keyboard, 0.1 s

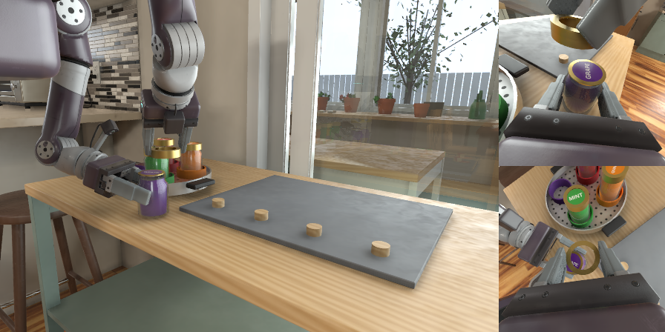R -165 107 657, -26 78 57, 91 0 41, 57. L -190 197 639, 92 32 -21, -22 -1 -98, 59. Base. Camera 245, 0 22 98, 100 -2 0

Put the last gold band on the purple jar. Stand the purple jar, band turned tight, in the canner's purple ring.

R> a6 f7 s4 q1 x10 L> x10
